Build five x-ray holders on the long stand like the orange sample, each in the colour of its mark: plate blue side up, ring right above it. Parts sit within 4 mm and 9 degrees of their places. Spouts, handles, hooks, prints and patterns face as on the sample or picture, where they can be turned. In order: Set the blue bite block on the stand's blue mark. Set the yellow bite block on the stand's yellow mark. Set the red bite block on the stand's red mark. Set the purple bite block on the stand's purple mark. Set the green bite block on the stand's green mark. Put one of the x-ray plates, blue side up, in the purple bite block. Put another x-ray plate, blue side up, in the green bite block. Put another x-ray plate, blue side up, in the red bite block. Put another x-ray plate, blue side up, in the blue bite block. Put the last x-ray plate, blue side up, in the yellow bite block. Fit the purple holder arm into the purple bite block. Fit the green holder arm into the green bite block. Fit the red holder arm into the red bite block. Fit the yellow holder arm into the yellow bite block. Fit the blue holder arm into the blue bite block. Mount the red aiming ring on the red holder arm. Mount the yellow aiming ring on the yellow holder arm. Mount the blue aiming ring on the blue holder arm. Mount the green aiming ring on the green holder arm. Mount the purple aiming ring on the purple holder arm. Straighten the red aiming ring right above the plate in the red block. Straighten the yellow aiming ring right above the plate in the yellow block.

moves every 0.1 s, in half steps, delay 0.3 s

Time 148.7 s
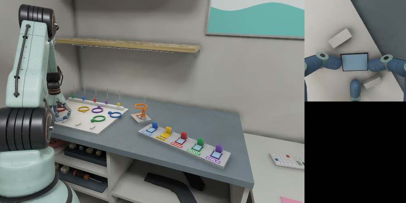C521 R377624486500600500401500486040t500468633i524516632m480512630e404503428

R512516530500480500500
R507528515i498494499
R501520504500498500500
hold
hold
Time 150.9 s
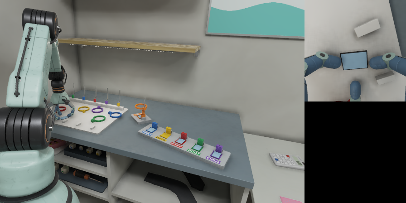C521 R379624492500600500404500471047t500467635i529517634m476514631e405506431

R500490500t500500499m498501502
R500480500t500502499m497502503
R500474500t500502499i499500500
R500484500m498501501
hold
Rm499501500
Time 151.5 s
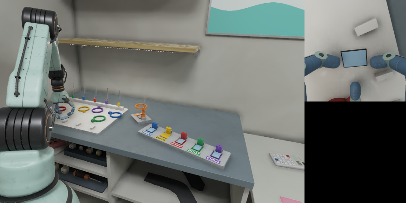C521 R380621492500600500404500471049t500466634i529517634m474515633e406504429

hold
R502496499t500501499
R506486494500504500500t500504498i495497498m505497498
R509478492500510500500t500502499i498499498m502499499
R509478492500518500500t500505499i493496497m507495497
R506486491500526500500t500499500i501500500m499500500
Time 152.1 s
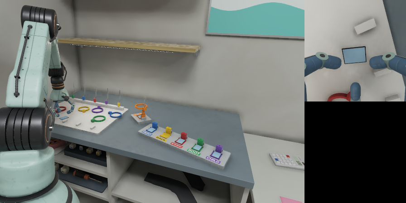C521 R380619492500600500404500471048t500468634i528516634m472517633e406503428

R506492494500530500500t500499500
R506496494500532500500
R504504495500532500500i501501500
R503514498500528500500
R502522499499518498500
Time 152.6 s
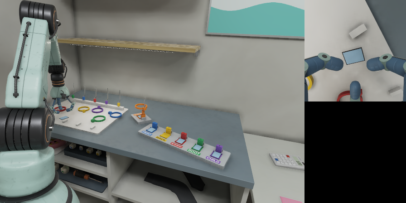C521 R382615490500600500400500492043t500470633i526515633m475515632e408500425

R500524500500510500500
R500516500
R502506499
hold
hold
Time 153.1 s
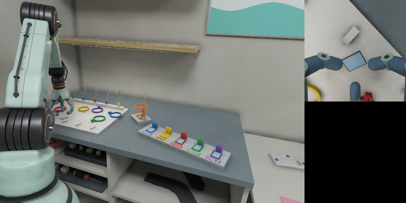C521 R382619489500600500401500512044t500470633i526515633m474515632e407502427

R498512501
R498522501
R498522501
R500518500
R500512500
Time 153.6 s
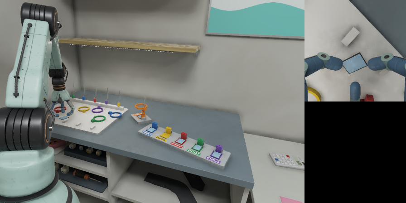C521 R382621489500600500401500511044t500470633i526515633m474515632e407503428

R500506500
hold
R500502500
hold
hold
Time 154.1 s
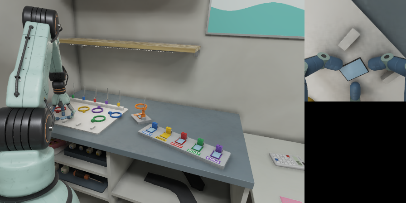C521 R382625490500600500401500511044t500470633i526515632m474515632e406504430

Rt500506500i491494500m510495500
hold
Ri494497500m506497500
Rt500499500i496498500m500499500
Rt500502498i498499498m503498498
R500502500t500503498i497498498m505496497
Ri497499497
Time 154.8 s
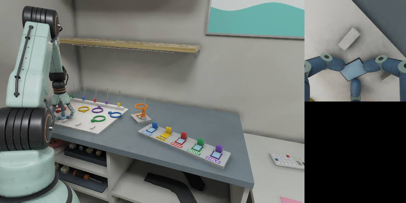C521 R382625490500600500401500511032t500473633i519511633m480513633e406504429

Rt500504498i496498498
hold
Ri498498499
hold
R500488500
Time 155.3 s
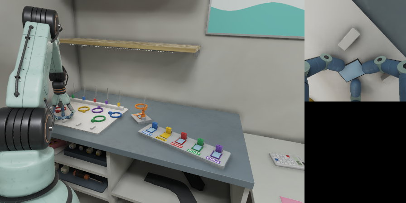C521 R382625490500600500401500511030t500473633i517510631m480513632e406504430

R500468500
R514454496
R542450487
R568460480
R588480474497500499500
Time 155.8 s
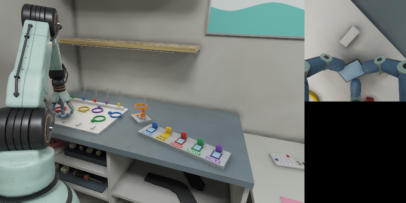C521 R382620489500600500401500511030t500473633i517510631m480513632e407503428

R597496470
R602500470t500505498i498499499m505495497
R599500469
R602500467497500499500
R600500471
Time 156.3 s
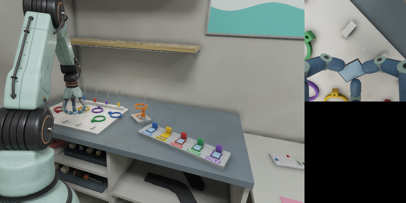C521 R404614483499600500401499511030t500473633i517510631m480513632e416495419

R600500471
R599498469
R599500469
R602500470498500501500
R600500471i499498500m505494497
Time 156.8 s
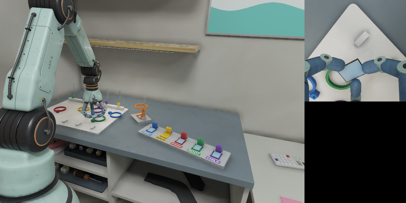C521 R432613475499600499401499511030t500474633i517510631m480513633e426491413

R602500470
R599500469
R599498469499500498500
R602498470
R600500471
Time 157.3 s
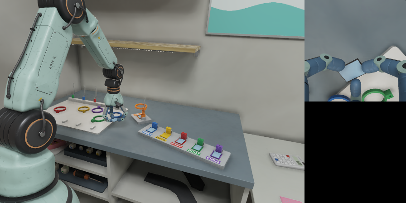C521 R460613466498600498401498511030t500473633i518509632m480513633e435491410

R600502471497500499500
R600500471
R602500470
R600500471
R597500470
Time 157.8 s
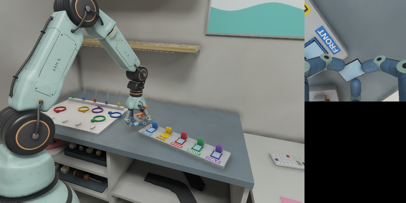C521 R491613457498600497401498511030t500473633i518509632m480513633e448495410

R589506475499500498500
R578516480
R558524491
R533530500i499500500m504493497
R514524503
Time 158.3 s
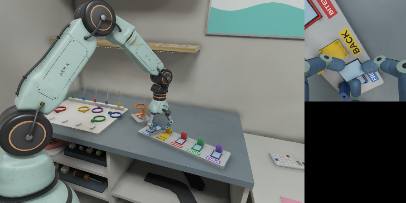C521 R517615450498600497401498511030t500473633i518509632m480513633e461502410

R504512502
hold
hold
R502504506t500504498m504495497
R504508509501500502500
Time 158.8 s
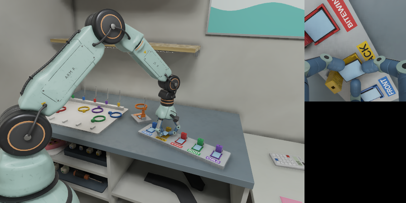C521 R522620450498600497401499511030t500473633i517510632m480512633e466505412

R503508505
R503508501
R500506500
R500504500
hold
hold
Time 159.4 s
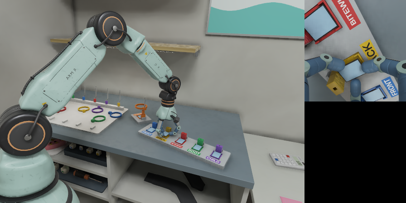C521 R522621451498600497401498511030t500473633i517510632m480512633e467507413

hold
Rt500502499m502497499
Rt500500499m501500500
Rt500498500i502501500m498501500
Rt500496500i504502500m496502500
Rt500497500i506503500
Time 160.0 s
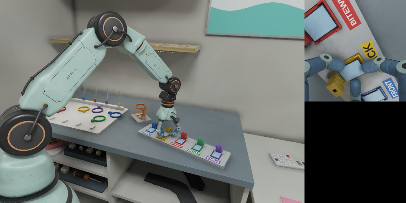C521 R522622451498600497401498511030t500473633i517510632m480512633e467507413

Rt500500501i505503500
Rt500502500
hold
R500496500
R500492500
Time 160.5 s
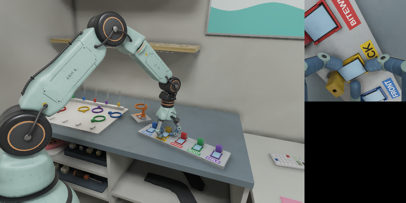C521 R522622451498600497401498511039t500471633i523513632m476514633e467507413

R500492500
hold
hold
hold
R503498505t500513500i490495500m511493499
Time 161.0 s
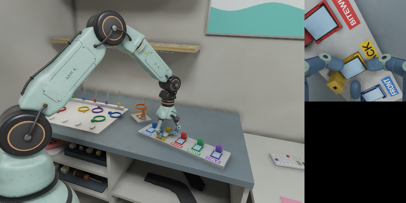C521 R522620451498600497401498511039t500472633i524513632m476514633e467507413

R508498509
R507500507t500511500i490494500m511493500
Rt500498499i498499499m502499499
Rt500503496i492495494m508495494
Rt500502500i497498500m503498500
Rt500503501
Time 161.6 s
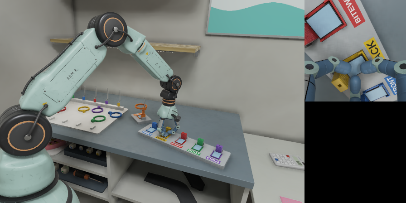C521 R523620452498600497401498511015t500484633i514508632m487508633e467508413

R500502500t500502502
Rt500504498i495497497m505497497
R500504500t500509494i488493491m513493490
R500508500t500501501i501500501m499501501
R500514500
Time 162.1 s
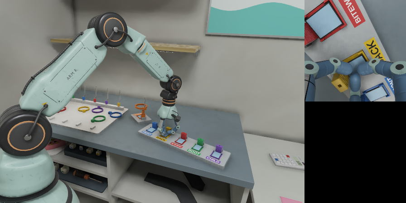C521 R523620452498600497401498511007t500487632i510506632m491505632e467508413

R500516500
R500516500t500498501i502502501
hold
R498512501498500501500t500497502i501502501m497502502
Ri501502502m496502503
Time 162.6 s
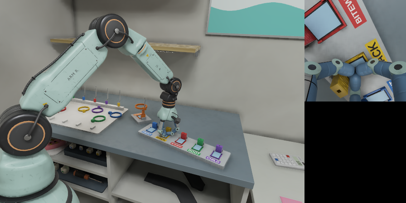C521 R524623452498600497401498511004t500490631i510505632m492505631e468509414

Rt500497503
R499508498
R498486497t500496504i502502503m495503504
R496458493i502502503m495503504
R497434495t500499501i501500500m499501501
R499428498t500501499i499499499m502499499
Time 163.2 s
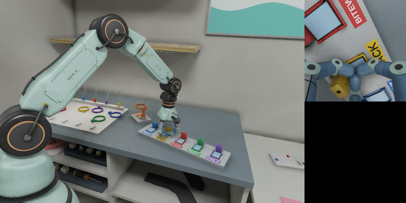C521 R523622452498600497401498511006t500489632i510506632m490505632e468508414

R501452502t500502498
hold
R500500500
hold
hold
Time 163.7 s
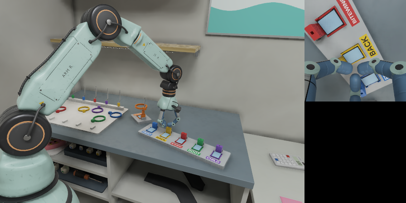C521 R523608452498600497401498511009t500487633i511506633m489506633e463503410

Rt500492507i507504506m493504506
Rt500474514i526515515m475515515
Rt500450516i547527516m453527516
Rt500443508i549528508m452528508
Rt500460500m466519499
Rt500477496i520511495m480511495
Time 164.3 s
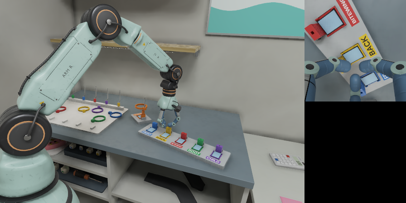C521 R523609451497600497401498511041t500471644i525514644m475515644e463503410

Ri509505497
hold
hold
Ri501501500
R496498501t500509500i493496500m508496500
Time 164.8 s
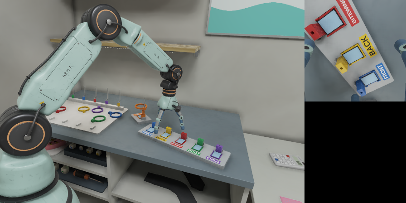C521 R523609451497600497401498511142t500419647i570540647m430540647e463503410

R484488501t500513500i490494500m511494500
R466482499500502500500t500512500i490495500m510494500
R443486497502508499500t500508500i491495500m510494500
R427492498502514499500t500506500i491495500m510494500
R422496501502522499500t500505500i491495500m510494500
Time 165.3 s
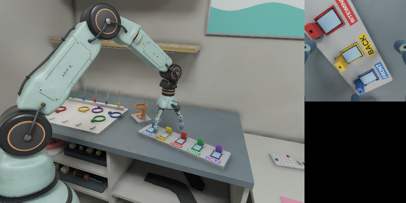C521 R520607452497600497401498511127t500428647i563536647m438536647e460500409

R425498506503528498500t500505500i491495500m510494500
R427500512503532498500t500506500i491495500m510494500
R427500519503532501500t500508500i491495500m510494500
R429498522503530501500t500509500i491494500m510494500
R430498524504530499500t500509500i490494500m510494500
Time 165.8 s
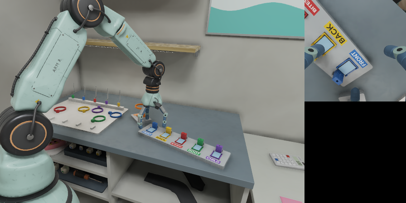C521 R503605452499600499404499527103t500437647i551530647m451528647e450493405

R429498527504530499500t500508500i490494500m511494500
R430500531504532499500t500508500i489494500m511494500
R432500535504532499500t500511500i489494500m511494500
R435500535506530501500t500512500i489494500m511494500
R436498537506530501500t500512500i489493500m505497500
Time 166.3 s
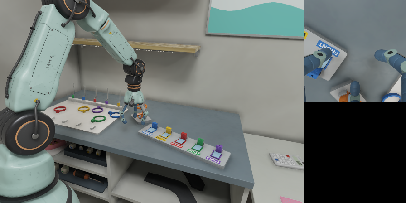C521 R481605459500600503418499557069t500451647i536520647m467519647e438488403

R438498540506532501500t500513500i495497500m505497500
R438500545506532501500t500513500i495497500m503498500
R442500547506530501500t500503499i496498498m504498499
R445500550506530501500t500508496i486492494m513493494
R446500552505530504500t500503499i497498499m502499499
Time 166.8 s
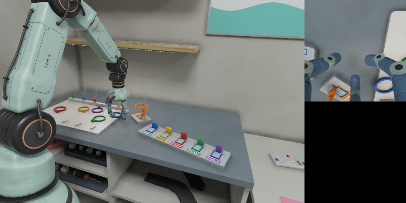C521 R463605469502600507438496579037t500469647i522513647m479512647e433488404

R448498553505530504500t500512497i489494495m511494495
R452500555506532501500t500517493i483490489m517490489
R453500559507532503500t500497502i506503503m494503503
R455500560507530503500t500493504
R457498562507530503500
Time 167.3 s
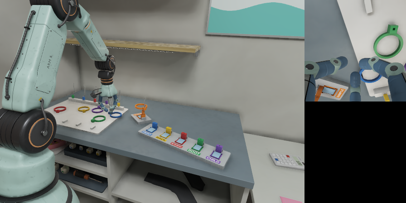C521 R449605482503599510461492592019t500479645i513508644m486508644e430490409

R459500562507530503500
R463500564507532503500i502502500
R467500567507530503500
R474500570508530505500
R480500572508530505500
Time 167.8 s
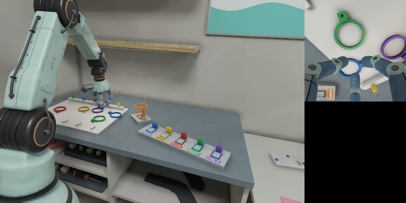C521 R435605501505599514493486599027t500478647i519510647m481510647e426496420

R487504575508530505500
R493508574507528503500
R500512562506520501500
R506514553504512502500
R507512541
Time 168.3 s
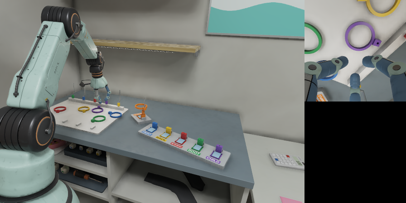C521 R429605521506598518522481596028t500478647i519511646m481511647e424506433

R507510529
R504506514502500499500
hold
hold
hold
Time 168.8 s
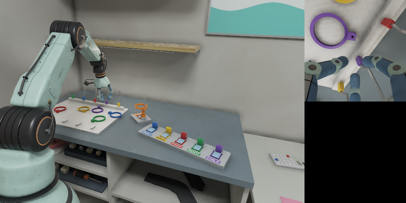C521 R430608532506598519530480593028t500478647i519511646m481511647e425514440

R503510508500502500500
R504522514500504500500
R504524509
R501516502
R500510500
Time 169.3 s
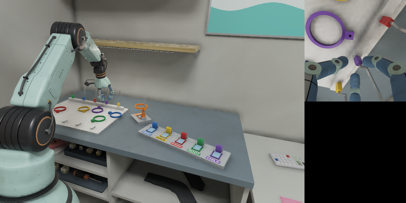C521 R431609533507598520530479593028t500478647i519511646m481511647e425515440

R500508500
hold
R500502500
hold
hold
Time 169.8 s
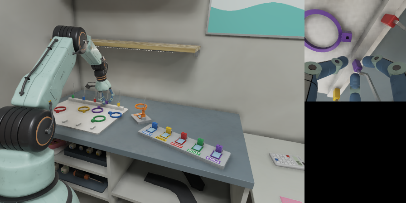C521 R431613534507598520531479593028t500478647i519511646m481511647e425518442

Rt500509500i494497501m506497501
Rt500507502i490495497m510494496
Rt500508501i490494496m511494495
Rt500508499i489493495m512493494
Ri489494494m511495494
Ri488495494m513497494
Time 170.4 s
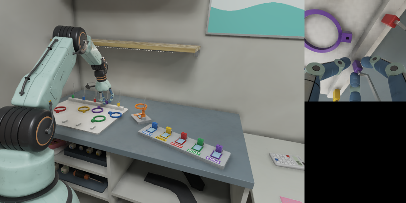C521 R431613534507598520531479593014t500484648i513508646m487507646e425518442

Rt500505499i489497494
Rt500507498
Rt500509497
Rt500510496
hold
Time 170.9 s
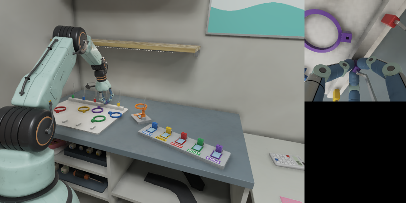C521 R431613534507598520531479593008t500490648i513505645m489505644e425518442

hold
R500478500
R499458496
R495456467500502500500
R494470435500504500500
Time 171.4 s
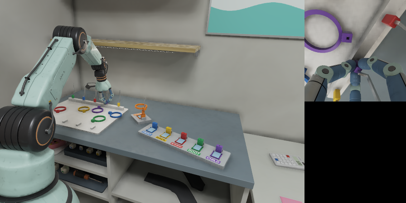C521 R431613534507598519531479593007t500493647i513507645m489507645e425517442

R511482414500504500500
R535492408498504501500
R558496412498504501500
R567496420498504501500
R572496424498504501500
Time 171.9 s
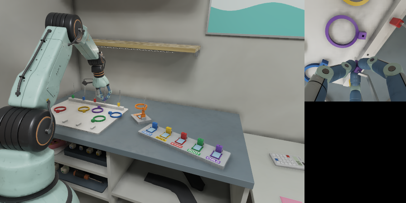C521 R433605520507598520534479592007t500493647i513507645m489507645e426502428

R575496425497506499500
R578494425
R578494430499504498500
R577496431500506500500
R578496433
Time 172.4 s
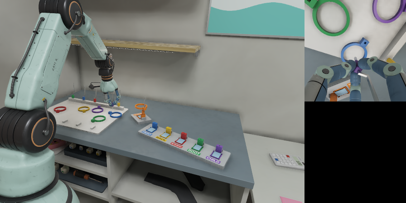C521 R452604498508598519538479590007t500493647i513507645m489507645e432493414

R581496430497504499500
R581496433497506499500
R582496435
R582496435499504498500
R583496434499506498500
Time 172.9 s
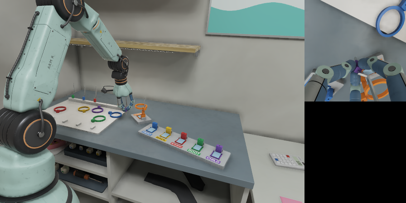C521 R472603481508598519541479589007t500493647i513507645m489507645e436490407

R584496436499506498500
R586496437500506500500
R586496437
R585496440497504499500
R585496440497506499500
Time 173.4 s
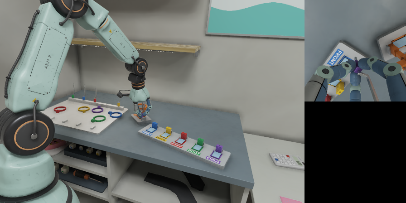C521 R498601461509598519545479587007t500493647i513507645m489507645e443489400

R586496442499506498500
R587496443499504498500
R587496443499504498500
R587498443499506498500
R588498445
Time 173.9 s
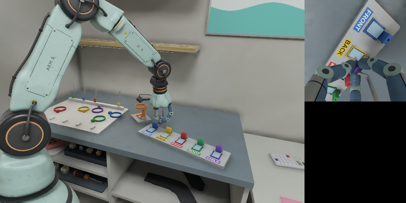C521 R522600444510598518549480585007t500493647i513507645m489507645e454492398

R589496447500504500500
R590496448500506500500
R592496450499506498500
R593496456499504498500
R593498463499504498500
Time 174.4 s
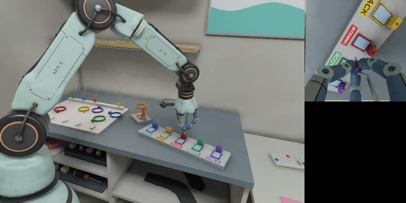C521 R547599429510598517553480583007t500493647i513507645m489507645e469499395

R581506478
R571514492501502497500
R551522505
R528522510
R513514508
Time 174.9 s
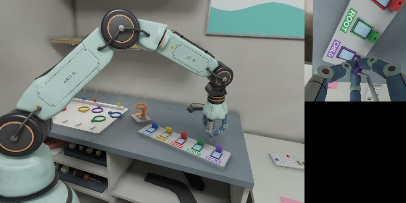C521 R571599419511598516555480581007t500493647i513507645m489507645e485512392

hold
hold
hold
R505502504497504507500
R512504507492504513500
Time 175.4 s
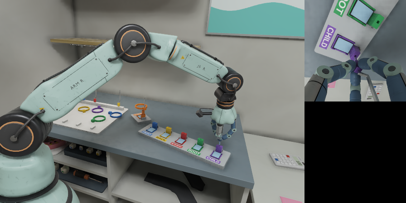C521 R577603421512598516555480581007t500493647i513507645m489507645e488516393

R509506506494502509500
hold
hold
hold
R502502499499500503500
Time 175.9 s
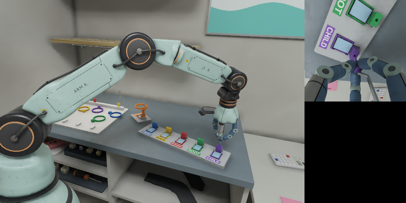C521 R578604422506599513558486580007t500493647i513507645m489507645e492521394

R501502497
R501504497
R500504500
R500506500
R500508500
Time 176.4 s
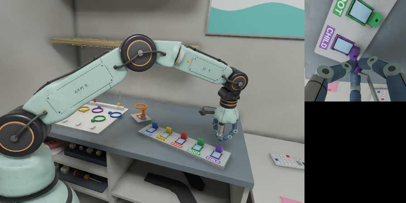C521 R578604422505599512558487580007t500493647i513507645m489507645e493522394

R500506500
hold
hold
R501508502
R501510502
